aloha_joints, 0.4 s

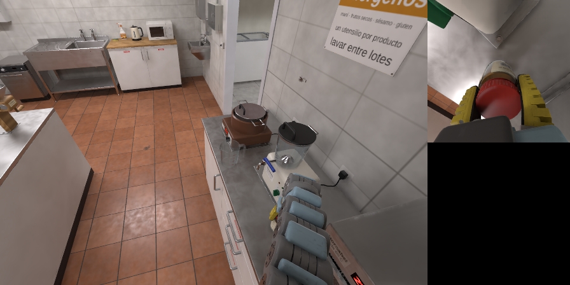R joints -13 28 -23 -4 -5 -23 -9, 553 479 79, 0 1 -100, 93 -36 0, 66. Torso joints 440. Base. Camera 225 84 898, 5 75 -66, 100 -6 0
[-0.221, 0.481, -0.400, -0.062, -0.095, -0.408, -0.159, 0.72, 0.440, 0.000, 0.000, 0.000]

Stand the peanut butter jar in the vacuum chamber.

[-0.065, 0.534, -0.520, -0.047, 0.022, -0.463, -0.262, 0.62, 0.441, 0.000, 0.000, 0.000]
